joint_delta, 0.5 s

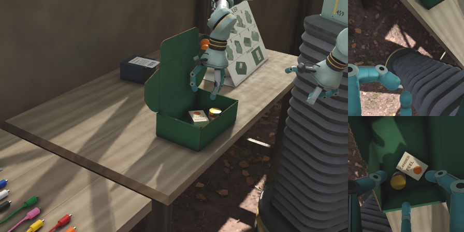R joints 82 21 -93 79 -130 91 -45, 596 -88 905, 14 4 -99, -21 -97 -7, 75, tips 0 -46 146, 40 23 147, -39 23 146. L joints 86 58 -100 131 -116 68 -25, 385 162 951, 7 -40 -91, 16 -90 41, 84, tips 0 112 126, 16 -9 108, -16 -10 108. Torso joints 408. Base. Camera 1333 1067 1539, -41 -78 -48, -89 44 5

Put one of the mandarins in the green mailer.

R500665512842407597820501t500500500i500500500m500500500 L500500500499501500499501t500501501i500500500m500500500 B500500500
